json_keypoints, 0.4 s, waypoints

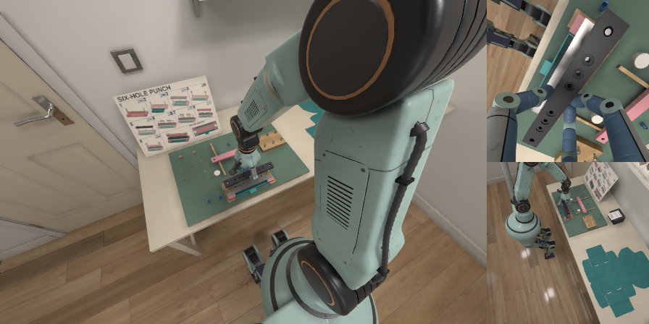R 341 12 892, -4 -2 -100, 100 1 -4, 19, tips 0 -31 147, 7 8 143, -8 8 143. Base. Head -26 56. Camera 39 179 1469, 50 -25 -83, -44 -90 0
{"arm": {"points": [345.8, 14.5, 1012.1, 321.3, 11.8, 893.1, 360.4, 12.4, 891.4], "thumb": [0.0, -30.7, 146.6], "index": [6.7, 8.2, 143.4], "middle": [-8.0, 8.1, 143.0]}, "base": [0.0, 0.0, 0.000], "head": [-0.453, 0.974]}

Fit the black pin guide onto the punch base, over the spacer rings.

{"arm": {"points": [344.7, 14.0, 1003.2, 327.5, 11.4, 883.9, 351.5, 11.8, 882.8], "thumb": [0.0, -18.2, 142.2], "index": [4.7, -3.8, 140.4], "middle": [-5.7, 2.1, 140.7]}, "base": [-0.1, -0.2, 0.000]}
